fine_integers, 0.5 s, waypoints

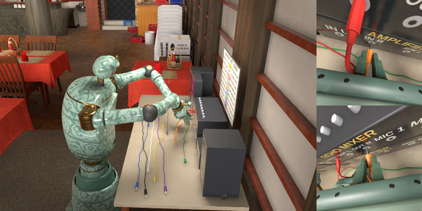R 641 132 157, 58 34 -74, 2 -91 -41, 13. L 640 216 65, 60 -7 -80, 1 -100 9, 13. Base. Camera 517 -1492 1013, -5 90 -43, 100 5 0
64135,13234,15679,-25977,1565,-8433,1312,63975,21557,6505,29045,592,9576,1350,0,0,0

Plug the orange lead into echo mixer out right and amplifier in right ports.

65674,13246,15624,-25928,1551,-8531,0,65674,21593,6502,28981,572,9887,0,15,-23,-2
